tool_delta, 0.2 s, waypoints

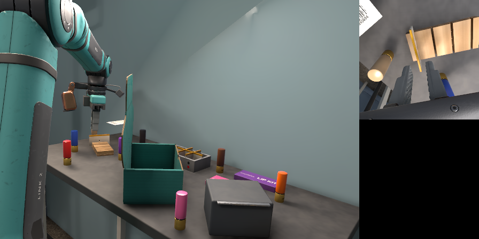R -302 251 1047, -5 100 -3, 43 0 -90, 22. Base. Camera 329, 1 19 98, 100 -6 0

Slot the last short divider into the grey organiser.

R502500520 B500500500
